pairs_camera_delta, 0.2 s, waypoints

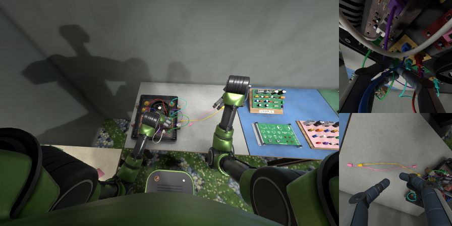R 300 -46 703, -13 45 88, -79 48 -37, 28, tips 0 -21 146, 12 17 147, -12 31 147. L 1 59 820, 58 31 76, -47 -64 61, 0, tips 0 9 146, 12 -11 145, -12 1 139. Base. Camera 802, 0 -52 -85

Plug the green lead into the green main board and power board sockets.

R: position x=+0 y=+0 z=+0 thumb thumb_x=+0 thumb_y=+0 thumb_z=+0 index index_x=+0 index_y=+0 index_z=+0 middle middle_x=+0 middle_y=+1 middle_z=+0 | L: position x=+2 y=+5 z=+7 thumb thumb_x=+0 thumb_y=-20 thumb_z=-9 index index_x=+0 index_y=+25 index_z=-14 middle middle_x=+0 middle_y=+4 middle_z=-2 | base forward=+0 left=+0 turn_left=+0.0
